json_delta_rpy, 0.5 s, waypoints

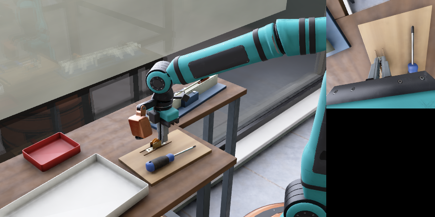R 457 289 37, 0 0 -100, -100 -7 0, 8. Camera -470 968 817, 70 -51 -50, -60 -80 -1

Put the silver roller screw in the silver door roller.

{"arm": {"position": {"x": -0.1, "y": 0.0, "z": -1.7}, "grip": 0.21}}
